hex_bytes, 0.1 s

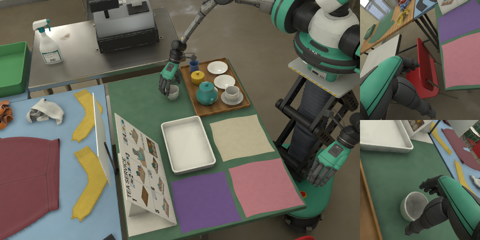R -129 1215 1359, 1 100 -1, -60 0 -80, 92, tips 15 -7 125, 21 100 126, 4 100 125, -12 100 122, -27 99 105. L 426 1068 710, 0 100 -1, 81 0 58, 96, tips 15 12 123, 21 -106 124, 4 -106 125, -13 -107 122, -28 -104 102. Base. Camera 1282, -5 73 68, 100 7 0

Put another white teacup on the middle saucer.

7F88018028008008000A6800800800800800800800800800800800800800800800800800800800800800000800800800800800800800800800800800800800800800800800800
